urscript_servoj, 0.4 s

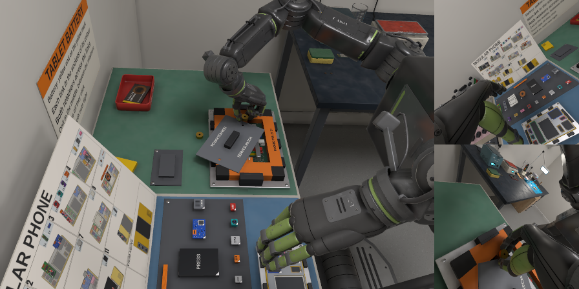R joints 105 31 -112 86 120 -110 -153, 423 -213 42, 0 0 -100, -91 -42 0, 17, tips 15 29 125, 24 60 126, 6 61 125, -10 40 66, -21 39 59. L joints 114 70 -73 118 88 -96 47, 408 296 248, 0 0 -100, -100 0 0, 96, tips 15 12 123, 21 -106 124, 4 -106 125, -13 -107 122, -28 -104 102. Torso joints 336. Base. Camera 575 534 710, -7 -68 -73, -100 3 7
servoj([1.8296, 0.5387, -1.9563, 1.4954, 2.1014, -1.9254, -2.6750]) # right
rq_move(211) # right
set_thumb([0.015, 0.029, 0.125]) # right
set_index([0.024, 0.060, 0.126]) # right
set_middle([0.006, 0.061, 0.125]) # right
set_ring([-0.010, 0.040, 0.066]) # right
set_little([-0.021, 0.039, 0.059]) # right
servoj([1.9860, 1.2245, -1.2673, 2.0624, 1.5437, -1.6810, 0.8260]) # left
rq_move(0) # left
set_thumb([0.015, 0.012, 0.123]) # left
set_index([0.021, -0.106, 0.124]) # left
set_middle([0.004, -0.106, 0.125]) # left
set_ring([-0.013, -0.107, 0.122]) # left
set_little([-0.028, -0.104, 0.102]) # left
set_torso([0.336])
set_base([0.000, 0.000, 0.0000])

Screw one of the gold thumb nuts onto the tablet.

servoj([1.8333, 0.6869, -1.9789, 1.4449, 2.3657, -1.6882, -2.1013]) # right
rq_move(255) # right
set_thumb([0.016, 0.046, 0.120]) # right
set_index([0.023, 0.054, 0.123]) # right
set_middle([0.006, 0.053, 0.122]) # right
set_ring([-0.010, 0.040, 0.061]) # right
set_little([-0.021, 0.039, 0.056]) # right
servoj([1.9857, 1.2263, -1.2673, 2.0650, 1.5439, -1.6803, 0.8268]) # left
set_base([0.000, 0.000, 0.0002])
